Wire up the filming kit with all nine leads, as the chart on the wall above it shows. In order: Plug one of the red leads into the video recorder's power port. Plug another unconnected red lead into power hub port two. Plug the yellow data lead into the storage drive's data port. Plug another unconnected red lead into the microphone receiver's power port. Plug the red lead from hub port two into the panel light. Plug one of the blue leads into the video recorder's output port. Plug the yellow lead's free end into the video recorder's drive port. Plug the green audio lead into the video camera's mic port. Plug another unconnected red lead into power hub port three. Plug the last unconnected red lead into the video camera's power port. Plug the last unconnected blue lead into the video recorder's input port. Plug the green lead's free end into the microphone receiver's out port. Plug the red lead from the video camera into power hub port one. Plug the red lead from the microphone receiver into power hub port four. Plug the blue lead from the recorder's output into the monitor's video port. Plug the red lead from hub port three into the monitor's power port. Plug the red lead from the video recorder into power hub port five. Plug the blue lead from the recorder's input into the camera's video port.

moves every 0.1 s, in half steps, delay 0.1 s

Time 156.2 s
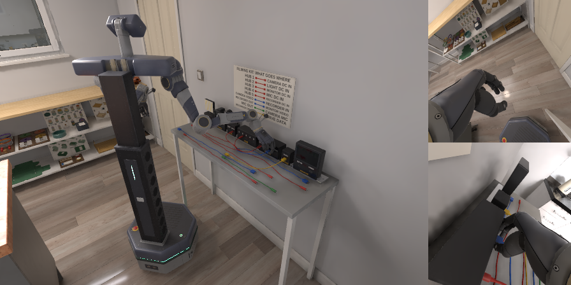C529 R570690560512599506559498419016t511531624i524563626m504563625r490542556l478542551e474637550 L357677693521598492574479436023t515472624i523434625m506434625r490460566l479461560e339658616

Rt499497500i500504500m500505500
R497498499t502495500i500505500m501503500r500500503l501498502
Rt503496500i500505500m501501500r500499504l500499503
Rt503498500m501500500r500500505l500498505
Rt502500500m501500500r500499504
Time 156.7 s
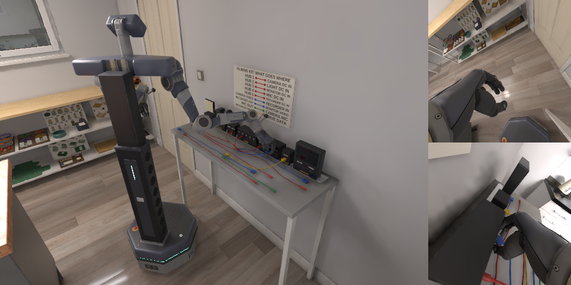C529 R570690560512599506559498419027t512526624i524569625m505568625r490542559l478541553e474637549 L357677693520598492574479436023t515472624i523434625m506434625r490460566l479461560e339658616

Ri499500500r500500503
R494498496t501500500i500499500l501500502
R492498495i500498500r500500502
R492498495i500498500l500500502
R492498495r500500502l500500502
